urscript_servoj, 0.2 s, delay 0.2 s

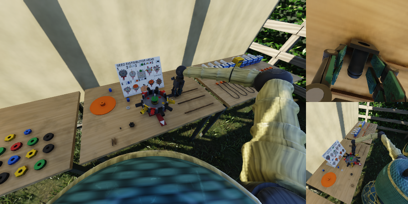R joints 95 44 68 89 94 72 25, 823 -271 835, 0 0 -100, 31 -95 0, 50. Torso joints 649. Base. Head -4 48. Camera 129 -6 1496, 67 -4 -74, -6 -100 0
servoj([1.6516, 0.7706, 1.1930, 1.5530, 1.6377, 1.2497, 0.4420])
rq_move(140)
set_torso([0.649])
set_base([0.000, 0.000, 0.0000])
set_head([-0.0637, 0.8376])

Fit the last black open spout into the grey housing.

servoj([1.6524, 0.7709, 1.1915, 1.5524, 1.6383, 1.2483, 0.4410])
rq_move(211)
set_torso([0.647])
set_base([0.000, 0.000, 0.0003])
